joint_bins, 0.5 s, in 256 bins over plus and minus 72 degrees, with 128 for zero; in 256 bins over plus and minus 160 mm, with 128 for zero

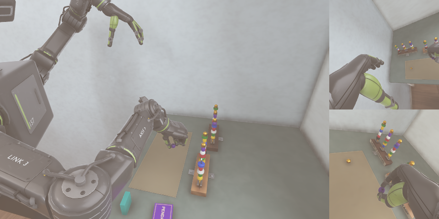R joints 76 37 -80 101 52 -65 62, 548 -77 88, -3 17 -99, 99 17 0, 6, tips 15 32 124, 15 61 125, 6 44 70, -10 40 62, -21 39 56. L joints 137 40 -89 102 -81 96 -117, 425 142 438, 0 0 -100, -100 0 0, 96, tips 15 12 123, 21 -106 124, 4 -106 125, -13 -107 122, -28 -104 102. Torso joints 374. Base. Camera 393 -632 544, 19 86 -47, 97 -24 -4

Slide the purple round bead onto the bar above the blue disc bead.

139 144 136 118 155 128 97 0 128 128 128 128 128 128 128 128 128 128 128 128 128 128 128 128 128 128 128 128 128 128 255 128 128 128 128 128 128 128 128 128 128 128 128 128 128 128 128 128 128 128
